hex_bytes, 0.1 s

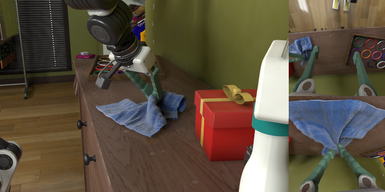R 26 259 795, 39 79 48, -78 1 62, 5. L -135 112 1016, 0 100 0, -3 0 100, 124. Camera 310, 0 31 95, 100 0 0

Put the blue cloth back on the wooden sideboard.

75F889899800800800F1F800801800800800800000
